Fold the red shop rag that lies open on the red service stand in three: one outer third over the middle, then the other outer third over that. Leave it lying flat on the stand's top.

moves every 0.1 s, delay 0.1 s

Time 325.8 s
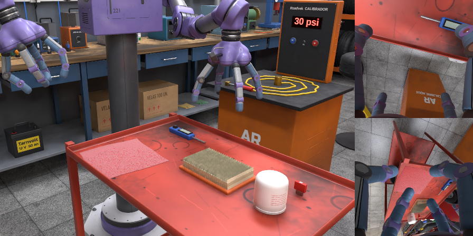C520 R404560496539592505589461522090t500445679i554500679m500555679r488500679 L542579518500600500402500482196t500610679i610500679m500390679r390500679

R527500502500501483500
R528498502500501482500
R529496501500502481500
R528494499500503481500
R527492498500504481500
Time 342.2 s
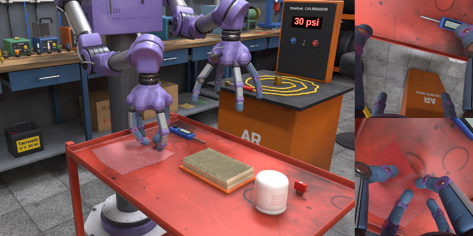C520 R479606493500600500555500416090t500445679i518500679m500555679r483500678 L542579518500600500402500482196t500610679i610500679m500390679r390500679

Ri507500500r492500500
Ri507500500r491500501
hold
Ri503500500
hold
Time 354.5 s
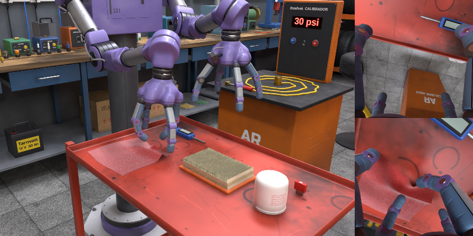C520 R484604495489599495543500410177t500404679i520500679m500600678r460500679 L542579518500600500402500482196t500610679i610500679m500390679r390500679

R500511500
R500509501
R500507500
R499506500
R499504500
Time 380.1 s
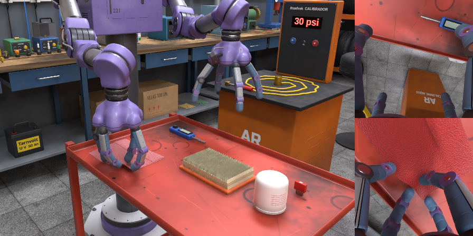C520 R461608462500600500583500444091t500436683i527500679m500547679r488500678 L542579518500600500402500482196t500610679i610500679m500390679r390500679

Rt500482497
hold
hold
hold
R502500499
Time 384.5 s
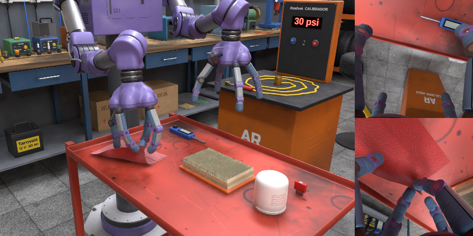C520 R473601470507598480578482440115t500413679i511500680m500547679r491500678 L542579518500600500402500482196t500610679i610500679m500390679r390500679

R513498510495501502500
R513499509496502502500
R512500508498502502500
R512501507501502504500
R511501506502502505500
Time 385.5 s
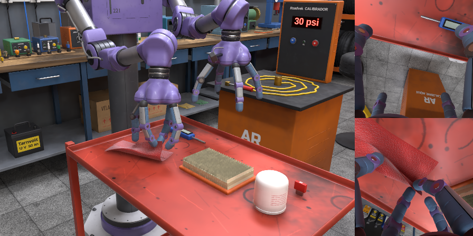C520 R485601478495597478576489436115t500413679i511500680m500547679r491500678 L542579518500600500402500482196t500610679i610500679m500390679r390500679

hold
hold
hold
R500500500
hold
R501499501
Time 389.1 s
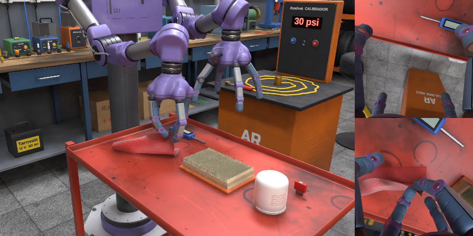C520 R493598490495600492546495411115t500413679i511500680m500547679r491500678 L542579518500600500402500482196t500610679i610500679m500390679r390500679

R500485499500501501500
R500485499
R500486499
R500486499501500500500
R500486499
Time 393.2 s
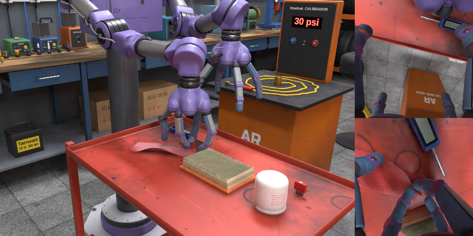C520 R509608490500600501583501445115t500413679i511500680m500547679r491500678 L541579518500600500402500482196t500610679i610500679m500390679r390500679

Ri507500501r493500501
Rr493500501
Ri507500501r493500501
Ri507500500r493500500
Ri507500500r493500500
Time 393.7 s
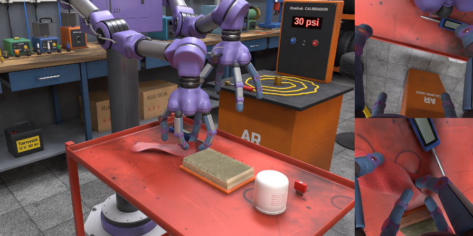C520 R508608490500600501583501444115t500413679i518500680m500547679r484500679 L542579518500600500402500482196t500610679i610500679m500390679r390500679

Ri507500500r495500500
Ri507500500
Ri507500500
Ri507500500
Ri507500499
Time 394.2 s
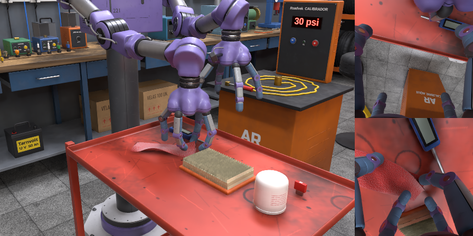C520 R508608490500600501583501444115t500413679i529500680m500547679r478500679 L542579518500600500402500482196t500610679i610500679m500390679r390500679

Ri507500499
Ri507500499
Ri507500499
R500499500i509500500
R500496498i510500500
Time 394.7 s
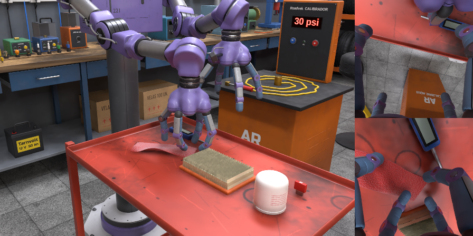C520 R508608490500600501583501444115t500413679i539500678m500547679r478500679 L542579518500600500402500482196t500610679i610500679m500390679r390500679

R499490495
R497482491
R496480491
R498487494
hold
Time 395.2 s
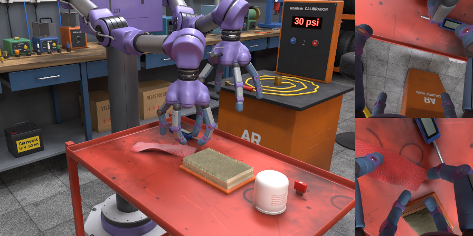C520 R507601487500600500583500444115t500413679i547500679m500547679r478500679 L541579518500600500402500482196t500610679i610500679m500390679r390500679

hold
hold
R488500503
R475500506
R466501508
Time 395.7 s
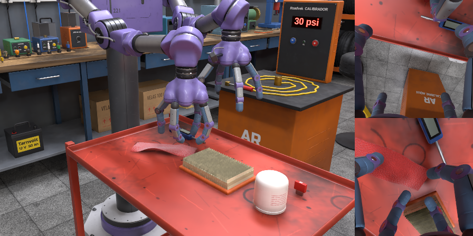C520 R504600488500600501583501445115t500413679i547500679m500547679r478500679 L542579518500600500402500482196t500610679i610500679m500390679r390500679

R462501508502499499500
R457504508504498498500
R458505508504498498500
R463505507
R478509504
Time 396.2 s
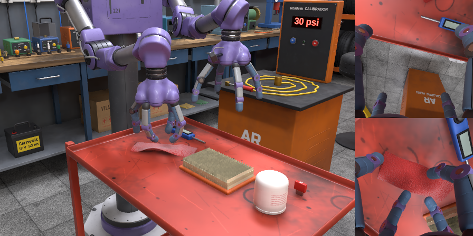C520 R485601492503600504584499446115t500413679i547500679m500547679r478500679 L541579518500600500402500482196t500610679i610500679m500390679r390500679

R491514499
R498515496
R498512494
R498509494
R499507494
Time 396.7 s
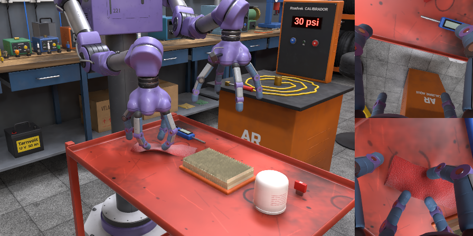C520 R480608491502600505584501446115t500413679i547500679m500547679r478500679 L541579518500600500402500482196t500610679i610500679m500390679r390500679

R500504497
hold
hold
R500495500
R500489500
R500481500
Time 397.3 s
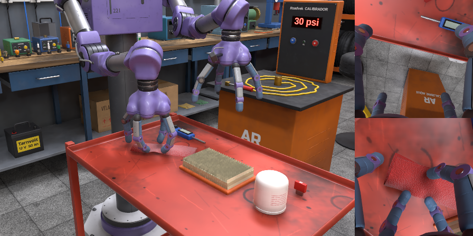C520 R480608490502600504584500446115t500413679i547500679m500547679r478500679 L542579518500600500402500482196t500610679i610500679m500390679r390500679

R501479500
R500485500
R500495500
hold
hold
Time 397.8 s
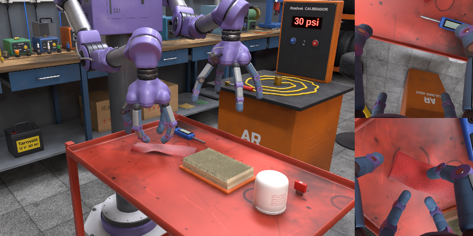C520 R480601490502600504584500446115t500413679i547500679m500547679r478500679 L542579518500600500402500482196t500610679i610500679m500390679r390500679

hold
hold
hold
hold
hold
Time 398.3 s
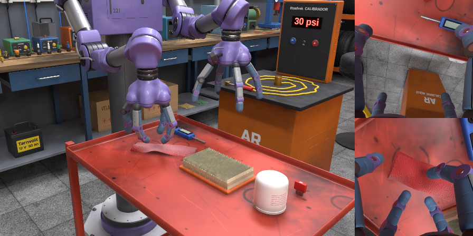C520 R480601490502600504584500446115t500413679i547500679m500547679r478500679 L542579518500600500402500482196t500610679i610500679m500390679r390500679

hold
hold
hold
hold
hold
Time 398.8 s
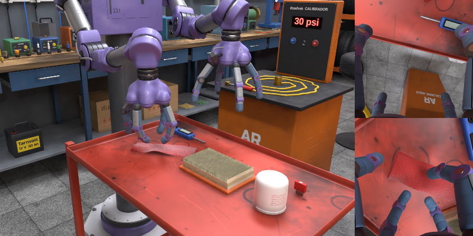C520 R480601490502600504584500446115t500413679i547500679m500547679r478500679 L542579518500600500402500482196t500610679i610500679m500390679r390500679

done
